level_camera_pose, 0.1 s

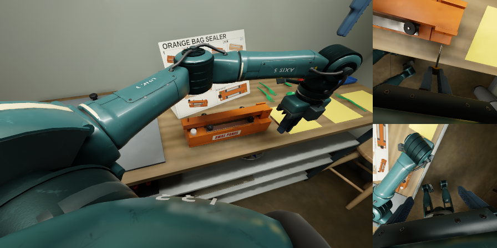R 270 44 198, 0 100 0, 82 0 -57, 110. L 316 335 306, -1 100 0, 97 1 26, 14. Base. Head 34 46. Camera 428, 0 72 70, 100 0 0
R567511299500600500582500443110 L579584326499600500597501526014 B500500500 E500500

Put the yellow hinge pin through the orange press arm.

R568511299 L579584327499600500597501526000
